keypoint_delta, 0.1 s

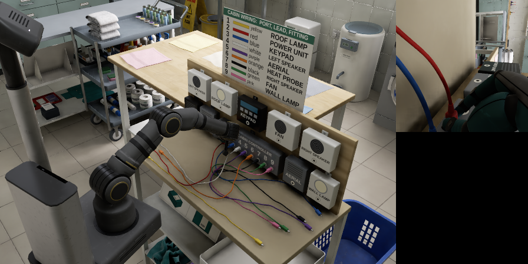R 109 985 1390, 42 77 49, -76 0 65, 1, tips 18 30 104, 14 50 105, 6 37 53. Base. Camera 1054, 0 56 83, 100 1 0

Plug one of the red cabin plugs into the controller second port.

R499501500504499496497499502t500498500i500502500m500500501 B500500500
